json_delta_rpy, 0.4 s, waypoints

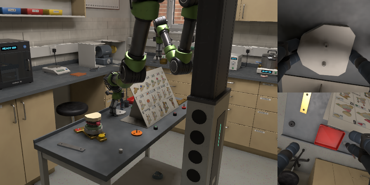R 388 -458 333, 0 0 -100, -42 91 0, 78, tips 0 -48 146, 12 47 147, -12 47 147. L 478 -109 17, 0 2 -100, 10 -99 -2, 74, tips 0 47 145, 12 -44 146, -12 -44 146. Base. Camera -418 1048 590, 52 -80 -29, -84 -55 2

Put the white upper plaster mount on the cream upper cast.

{"right": {"position": {"x": -0.1, "y": 0.1, "z": 0.0}, "grip": 0.63, "thumb": {"thumb_x": 0.0, "thumb_y": -0.5, "thumb_z": -0.1}, "index": {"index_x": 0.0, "index_y": 0.6, "index_z": 0.0}, "middle": {"middle_x": 0.0, "middle_y": 0.4, "middle_z": 0.0}}, "left": {"position": {"x": -4.3, "y": 14.0, "z": 25.4}, "rotation": {"roll": 0.0, "pitch": 0.0, "yaw": 3.1}, "grip": 0.47, "thumb": {"thumb_x": 0.0, "thumb_y": -10.5, "thumb_z": -0.6}, "index": {"index_x": 0.0, "index_y": 7.8, "index_z": -0.6}, "middle": {"middle_x": 0.0, "middle_y": 8.9, "middle_z": -0.8}}}
